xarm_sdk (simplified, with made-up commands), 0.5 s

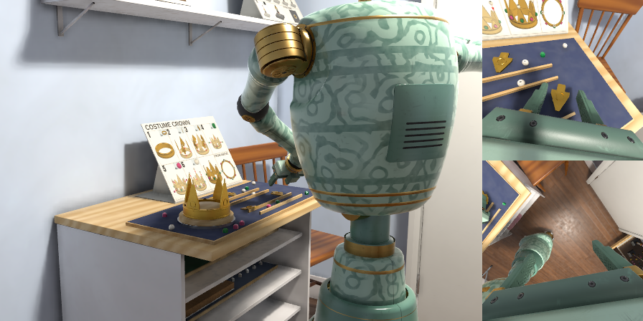R 351 -448 370, 0 0 -100, 0 -100 0, 110. L 560 -76 60, 78 -4 -62, -5 -100 0, 56. Base. Camera -966 865 438, 88 -45 -17, -46 -89 0
right.set_servo_cartesian([351.1, -447.7, 370.2, 180.0, 0.0, 0.1])
right.set_gripper_position(850)
left.set_servo_cartesian([560.4, -75.5, 60.4, -179.9, -51.6, -2.9])
left.set_gripper_position(431)
base.move(0.0, 0.0, 0.0)

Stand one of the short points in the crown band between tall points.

right.set_servo_cartesian([351.1, -447.9, 370.1, 179.9, 0.0, 0.1])
left.set_servo_cartesian([570.0, -76.5, 40.5, -180.5, -52.5, -3.0])
